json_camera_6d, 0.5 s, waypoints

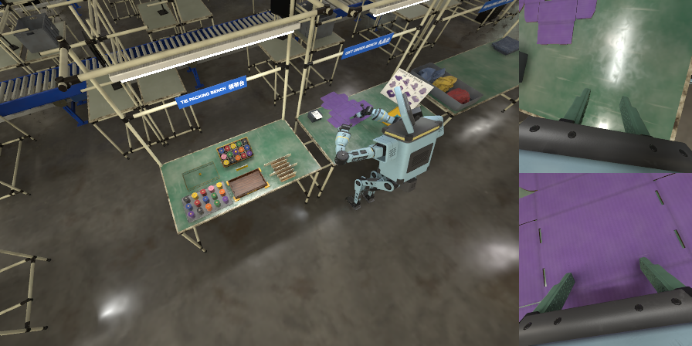R 1070 -639 2363, -25 1 97, 87 -44 23, 110. L 795 -366 2045, 22 11 97, 43 88 -20, 50. Base. Camera 2548, -4 -52 -85
{"right": {"position": [1.070, -0.639, 2.363], "rotation": [-0.423, -0.900, -0.103, 0.872, -0.435, 0.226], "gripper": 0.110}, "left": {"position": [0.795, -0.366, 2.045], "rotation": [0.875, -0.464, -0.141, 0.434, 0.879, -0.200], "gripper": 0.050}, "base": [0.000, 0.000, 0.000]}

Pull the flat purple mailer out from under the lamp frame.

{"right": {"position": [1.043, -0.584, 2.338], "rotation": [-0.319, -0.948, 0.006, 0.937, -0.314, 0.156], "gripper": 0.110}, "left": {"position": [0.794, -0.366, 2.045], "rotation": [0.874, -0.464, -0.141, 0.434, 0.878, -0.200], "gripper": 0.050}, "base": [0.000, 0.000, 0.000]}
